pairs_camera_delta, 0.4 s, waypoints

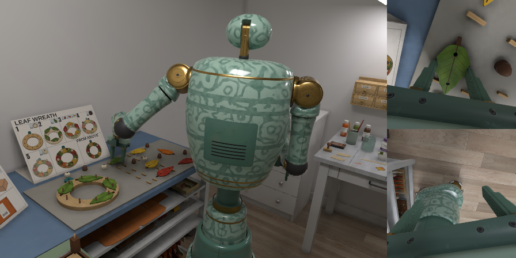R 424 248 1595, -6 94 33, 97 14 -22, 110. L -400 155 1595, -14 96 23, 92 21 -33, 54. Base. Camera 1530, 6 -94 -33

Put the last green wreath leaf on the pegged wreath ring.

R: position x=+0 y=+0 z=+0 | L: position x=+0 y=-10 z=-3 rotation rx=+0.1 ry=+0.0 rz=+0.0 grip=-10 | base forward=+0 left=+0 turn_left=+0.0
